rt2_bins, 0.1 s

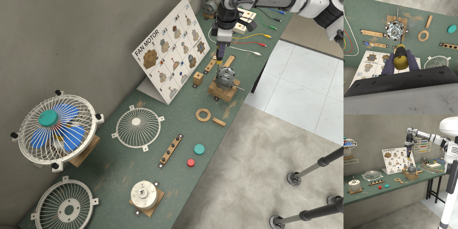R 779 -29 274, 1 -1 -100, -37 93 -1, 31. Base. Camera 563 596 913, 31 -39 -87, -84 -53 -6

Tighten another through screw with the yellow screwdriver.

0 128 128 128 128 128 84 205 128 128 128
